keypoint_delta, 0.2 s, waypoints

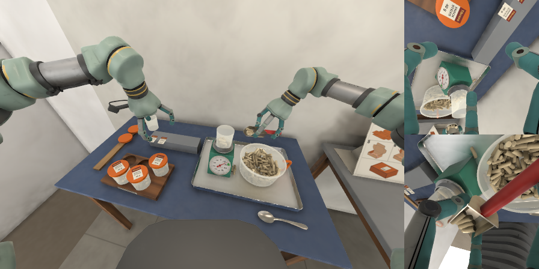R 251 365 470, -44 90 5, 30 20 -93, 89, tips 0 -11 147, 68 41 144, -54 42 145. L -171 300 405, 6 96 26, -71 -14 69, 97, tips 0 56 147, 49 -28 147, -49 -28 147. Base. Head 0 40. Camera 1368, 0 65 76, 100 0 0

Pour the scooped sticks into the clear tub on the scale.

R448481526502504482501499513t500522486i498490502m505479502 L500500500497499503503501497t500501500i501500500m500500500 B500500500 E500500
